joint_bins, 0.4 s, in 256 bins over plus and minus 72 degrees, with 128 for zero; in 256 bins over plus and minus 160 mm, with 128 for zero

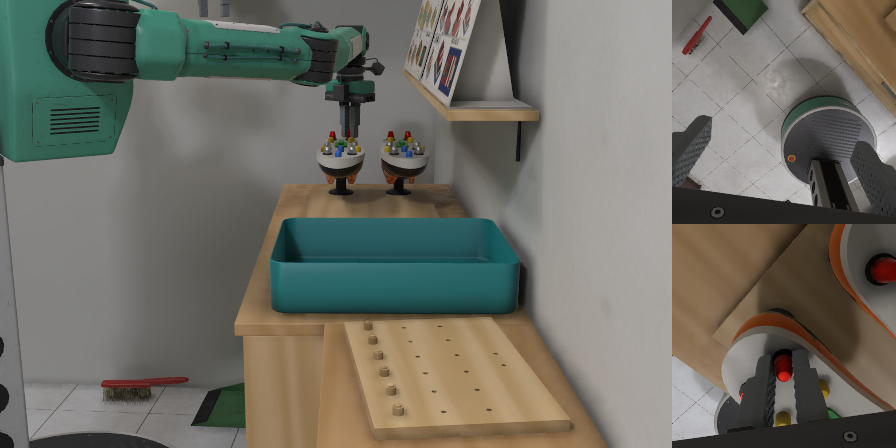R joints 85 -4 -80 44 -101 93 27, 740 57 163, 0 0 -100, 34 -94 0, 15. L joints 143 53 -125 94 120 -98 34, 552 374 436, 0 0 -100, 0 -100 0, 110. Torso joints 610. Base. Camera -349 -1546 431, 53 81 -24, 84 -55 0

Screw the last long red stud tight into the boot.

126 127 133 127 123 130 208 0 128 128 128 128 128 128 128 255 128 128 128 128
